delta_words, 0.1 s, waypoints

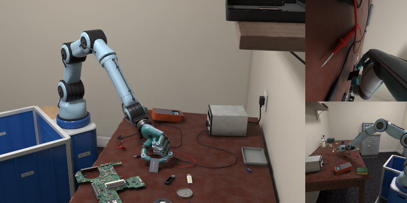R 11 742 1262, -17 46 -87, 98 0 -19, 16, tips 20 32 128, 20 79 129, 8 53 77, -11 50 68, -26 49 62. Camera 769, 0 36 93, 100 0 0

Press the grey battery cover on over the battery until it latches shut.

R right 0 tipnear 1 close 15t500502499i500496498m500500500r500500500l501500500
